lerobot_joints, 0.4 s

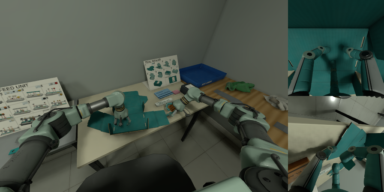R joints 56 56 -67 71 139 -82 -60, 520 -321 822, 6 64 -76, 8 76 65, 12, tips 0 -4 149, 16 9 108, -17 9 109. L joints 74 11 -89 76 106 -101 31, 534 14 819, 1 -1 -100, -42 91 -1, 42, tips 0 30 147, 23 -13 148, -21 -22 147. Torso joints 367. Base. Camera 105 -26 1412, 74 -19 -65, -25 -97 0
{"right_j1.pos": 55.6, "right_j2.pos": 55.8, "right_j3.pos": -67.4, "right_j4.pos": 71.1, "right_j5.pos": 138.6, "right_j6.pos": -81.5, "right_j7.pos": -60.1, "right_grip.pos": 9, "right_thumb_x.pos": 0.0, "right_thumb_y.pos": -4.4, "right_thumb_z.pos": 149.0, "right_index_x.pos": 16.4, "right_index_y.pos": 9.2, "right_index_z.pos": 108.1, "right_middle_x.pos": -16.8, "right_middle_y.pos": 9.3, "right_middle_z.pos": 108.6, "left_j1.pos": 73.7, "left_j2.pos": 11.3, "left_j3.pos": -88.5, "left_j4.pos": 76.3, "left_j5.pos": 105.9, "left_j6.pos": -100.9, "left_j7.pos": 31.3, "left_grip.pos": 29, "left_thumb_x.pos": 0.0, "left_thumb_y.pos": 29.6, "left_thumb_z.pos": 147.5, "left_index_x.pos": 23.1, "left_index_y.pos": -12.8, "left_index_z.pos": 147.6, "left_middle_x.pos": -21.3, "left_middle_y.pos": -22.1, "left_middle_z.pos": 147.3, "t1.pos": 367.5, "forward.pos": 0.0, "left.pos": 0.0, "turn_left.pos": 0.0}

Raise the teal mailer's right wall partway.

{"right_j1.pos": 50.7, "right_j2.pos": 53.7, "right_j3.pos": -61.3, "right_j4.pos": 61.8, "right_j5.pos": 154.5, "right_j6.pos": -87.8, "right_j7.pos": -70.1, "right_grip.pos": 9, "right_thumb_x.pos": 0.0, "right_thumb_y.pos": 4.4, "right_thumb_z.pos": 144.5, "right_index_x.pos": 16.5, "right_index_y.pos": 9.2, "right_index_z.pos": 108.0, "right_middle_x.pos": -16.9, "right_middle_y.pos": 9.3, "right_middle_z.pos": 108.5, "left_j1.pos": 72.5, "left_j2.pos": 11.2, "left_j3.pos": -88.9, "left_j4.pos": 75.5, "left_j5.pos": 104.7, "left_j6.pos": -100.4, "left_j7.pos": 30.5, "left_grip.pos": 30, "left_thumb_x.pos": 0.0, "left_thumb_y.pos": 30.2, "left_thumb_z.pos": 148.3, "left_index_x.pos": 22.7, "left_index_y.pos": -8.6, "left_index_z.pos": 148.3, "left_middle_x.pos": -22.2, "left_middle_y.pos": -25.6, "left_middle_z.pos": 148.5, "t1.pos": 367.0, "forward.pos": 0.0, "left.pos": 0.0, "turn_left.pos": 0.0}
